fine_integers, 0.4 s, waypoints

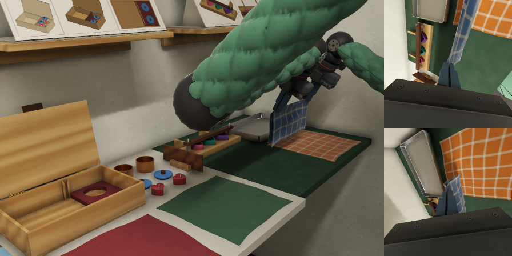R 723 -327 173, 45 10 -89, -87 -18 -46, 2. L 681 -121 176, 45 10 -89, -87 -18 -46, 2. Camera -91 787 475, 77 -57 -30, -60 -80 -2
72348,-32741,17267,-21266,17259,-4083,204,68094,-12074,17552,-21279,17284,-4153,217

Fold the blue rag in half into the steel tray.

77555,-41461,17544,-21166,17131,-4313,0,73198,-20805,17660,-21163,17155,-4336,0
